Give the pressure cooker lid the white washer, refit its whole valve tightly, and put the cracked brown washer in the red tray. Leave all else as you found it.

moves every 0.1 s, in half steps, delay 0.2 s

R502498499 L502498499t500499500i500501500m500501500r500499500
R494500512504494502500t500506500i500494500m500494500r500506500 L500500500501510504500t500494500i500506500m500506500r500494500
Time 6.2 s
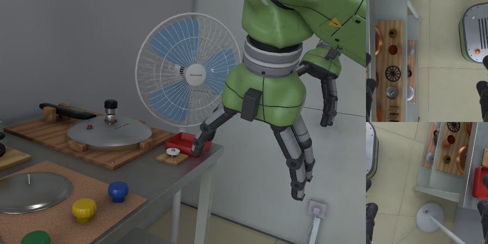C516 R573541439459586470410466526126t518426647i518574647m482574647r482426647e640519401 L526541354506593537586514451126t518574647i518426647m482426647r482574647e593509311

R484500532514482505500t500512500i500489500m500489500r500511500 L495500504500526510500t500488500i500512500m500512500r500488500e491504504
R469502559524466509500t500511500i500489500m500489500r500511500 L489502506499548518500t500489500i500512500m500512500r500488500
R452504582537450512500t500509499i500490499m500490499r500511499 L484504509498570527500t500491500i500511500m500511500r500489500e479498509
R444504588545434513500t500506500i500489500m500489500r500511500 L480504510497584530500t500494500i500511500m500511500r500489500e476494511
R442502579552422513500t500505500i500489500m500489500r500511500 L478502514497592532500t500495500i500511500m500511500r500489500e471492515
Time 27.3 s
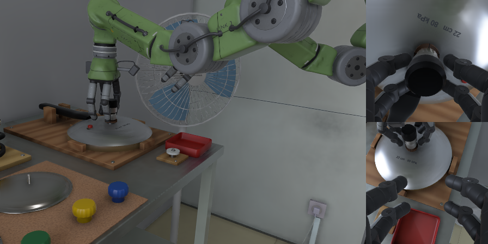C516 R496536465437577510515500599044t518470647i518529647m482529647r482470646e608516459 L452560462500600500477500403037t518526647i518474646m482474647r482526647e510509412

L514498509502618499500
L517498506501618502500
L519498504501618502500
L520500501500618500500
L520498497500618500500
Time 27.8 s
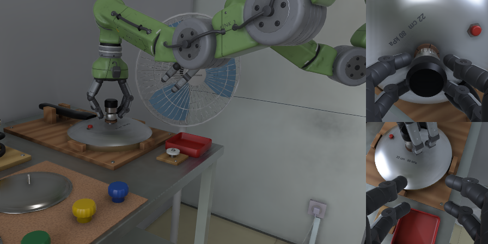C516 R496536465437577510515500599044t518470647i518529647m482529647r482470646e608516459 L455560465500600500403500475037t518526647i518474646m482474647r482526647e511507413

L519500493500620500500
L517500489500620500500
L514498486500618500500
L511498483500618500500
L508498482500618500500
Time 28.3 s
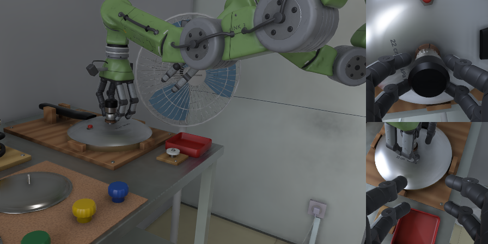C516 R496536465437577510515500599044t518470647i518529647m482529647r482470646e608516459 L460561464500600500432500573037t518526647i518474646m482474647r482526647e515507411

L505500481500620500500
L501500480500618500500
L497500480500618500500
L494498483500610500500
L493498488500596500500
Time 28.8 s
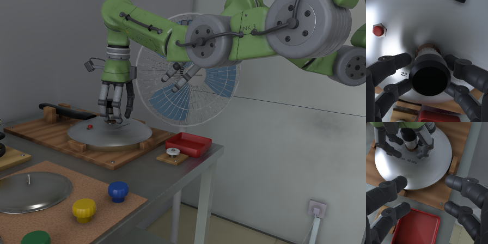C516 R497536465437577510515500599044t518470647i518529647m482529647r482470646e608516459 L461561459500600500533500595037t518526647i518474646m482474647r482526647e517505408

L495498491500570500500t500494500i500504501m500505500r500495500
L498500494500538500500t500489500i500510501m500511500r500489500
L499498498500514500500t500497499i500504499m500505499r500495499
L502498499500502500500t500486495i500521492m500521492r500479492
L503498501500482500500t500475487i500535481m500534481r500466481
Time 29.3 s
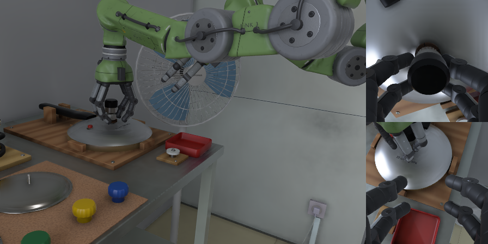C516 R496536465437577510515500599044t518470647i518529647m482529647r482470646e608516459 L459561457500600500583500556025t518520647i518479647m482480647r482520647e517502406

L506498504500452500500t500466480i500545469m500542470r500458470
L509496507501426502500t500467480i500545470m500531478r500469478
L509496512501404502500t501465480i500546469m500532478r500468478
L508496516500392500500
L506496517500388500500
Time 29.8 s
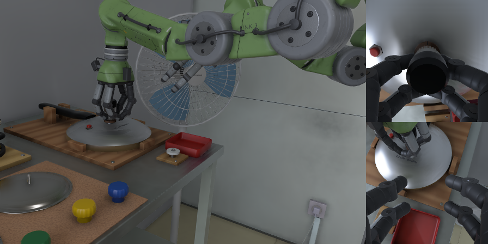C516 R496536465437577510515500599044t518470647i518529647m482529647r482470646e608516459 L460561458500600500555500583019t518517645i518482645m482495640r482505640e517504407

L504496516500386500500
L499496515500386500500t499467481r500469477
L494496513501386502500t499468482i500545471m500531478r500469478
L492496512501386502500
L488496509500386500500i500544472m500530479r500470479
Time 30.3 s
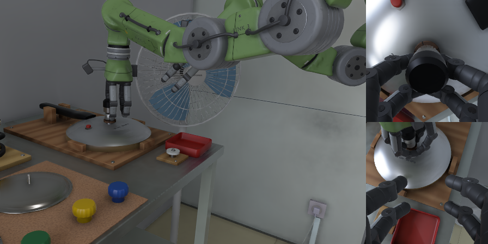C516 R496536465437577510515500599044t518470647i518529647m482529647r482470646e608516459 L460561463500600500448500585019t518517645i518482645m482495641r482505641e516507410

L487496505500386500500
L486496503500386500500t501469483m500529480r500471480
L485496499500386500500
L486496497501388502500
L486496492498386501500
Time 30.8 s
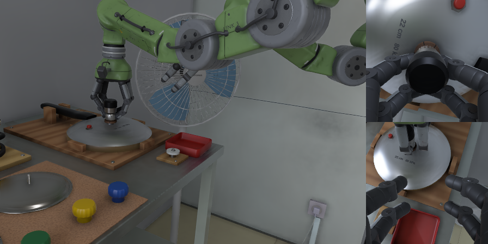C516 R496536465437577510515500599044t518470647i518529647m482529647r482470646e608516459 L456561466501600500400501499019t518517645i518482645m482495641r482505641e512507413

L488496490500386500500
L491496486500386500500i500543473
L494496485500388500500
L496496484500386500500
L500496483500386500500
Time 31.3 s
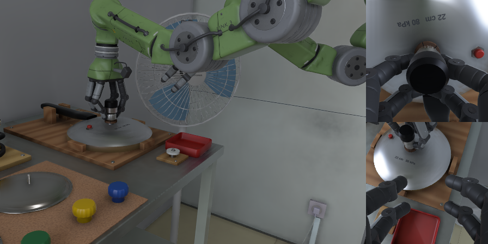C516 R496536465437577510515500599044t518470647i518529647m482529647r482470646e608516459 L452561463500600500441500419019t518517645i518482645m482495641r482505641e510509413

L504496483500386500500
L509496484500386500500
L509496484499386498500
L509496486499396498500
L510496488500414500500t500469484i500542474m500528481r500472481
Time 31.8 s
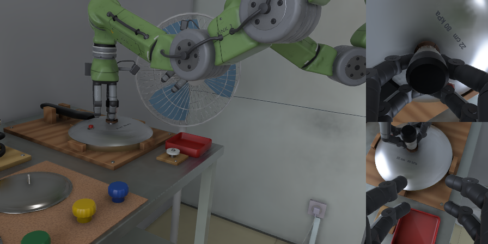C516 R496536465437577510515500599044t518470647i518529647m482529647r482470646e608516459 L453561459500600500549500413019t518517645i518482645m482495641r482505641e511512410

L510496492500440500500t500482493i500526489m500517491r500483491
L505496496t500498499i500503499m500502499r500498499
L500498500500496500500t500501500i500499500m500499500r500501500
L500498500t500501500
Lt500501499i500499499m500499499r500501499
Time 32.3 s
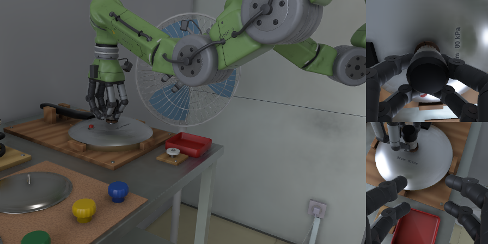C516 R497536465437577510515500599044t518470647i518529647m482529647r482470646e608516459 L454560457500600500582500442023t518519646i518480646m482493642r482506642e512514409

L501498497t500501500i500498500m500498500r500502500
Lt500506500i500494500m500488502r500512502
Lt500507501i500493501m500485504r500515504
Li500496501m500486504r500515504
L502498499500512500500t500501501m500491503r500510503
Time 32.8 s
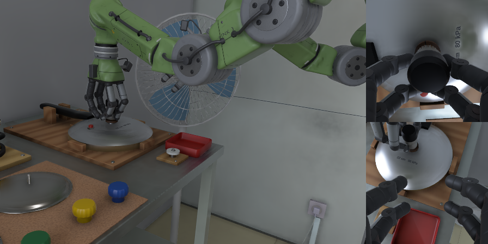C516 R496536465437577510515500599044t518470647i518529647m482529647r482470646e608516459 L454560457500600500581500442034t518525646i518475646m482484643r482516643e512514409

L498500505500554500500t500499500m500495501
L494500511500594500500t500499500m500497501r500503501
L493498515500614500500
L495498515500618500500
L499498515502620499500m500499500r500501500
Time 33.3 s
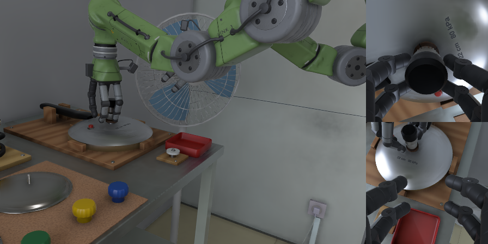C516 R496536465437577510515500599044t518470647i518529647m482529647r482470646e608516459 L453560459500600500547500412037t518526647i518474647m482475646r482525646e511513410

L504498516502618499500
L508498516500618500500
L512498515501618502500
L515498511501620502500
L516500509500618500500
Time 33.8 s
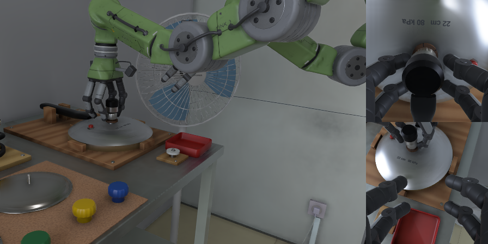C516 R496536465437577510515500599044t518470647i518529647m482529647r482470646e608516459 L453560464500600500435500424037t518526647i518474647m482474646r482526647e510508413

L517498506500618500500
L520498501500620500500
L520500497500620500500
L519500495500618500500
L518498491500618500500
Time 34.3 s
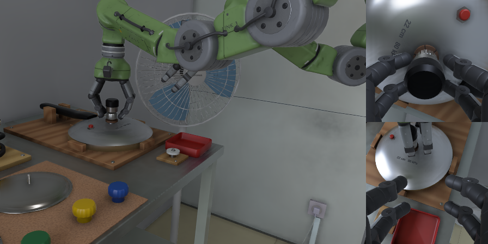C516 R496536465437577510515500599044t518470647i518529647m482529647r482470646e608516459 L457560465500600500401500511037t518526647i518474647m482474646r482526647e512508413

L517498487500618500500
L513498484500618500500
L508500482500618500500
L503498480500618500500
L501500480500618500500
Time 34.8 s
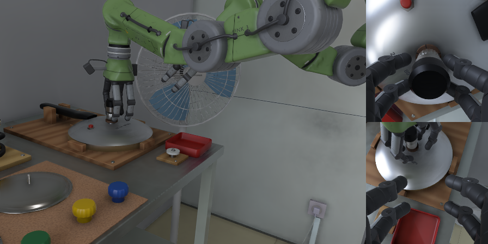C516 R497536465437577510515500599044t518470647i518529647m482529647r482470646e608516459 L461560463500600500463500593037t518526647i518474647m482474646r482526647e516508410

L497500482500620500500
L495500482500616500500
L492498486500600500500
L494498490500578500500t500497500i500503500m500503500r500497500
L496498495500548500500t500491500i500509500m500509500r500491500
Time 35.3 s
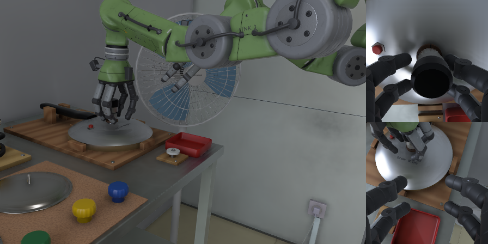C516 R496536465437577510515500599044t518470647i518529647m482529647r482470646e608516459 L460561458500600500569500573037t518526647i518474647m482474646r482526647e517505407

L499498498500522500500t500496500i500503500m500503500r500497500
L502498499500504500500t500489496i500516495m500516495r500484495
L504498499500490500500t500478490i500531485m500530485r500469485
Re498502501 L507498502500462500500t500467481i500544471m500543472r500457472e503488501
L508498505500432500500t500467481i500544470r500466476
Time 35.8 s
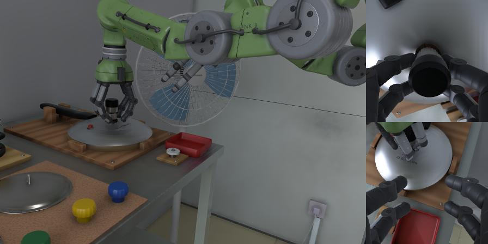C516 R497536465437577510515500599044t518470647i518529647m482529647r482470646e608516459 L459561457500600500582500557022t518520646i518482646m482485644r482515644e517503406

L510496509501408502500t500465479i500546468m500531478r500469478
L509496514501394502500t500466481m500531480r500469479
L506496515500388500500m500531479
L502496516500388500500
L498496518500386500500
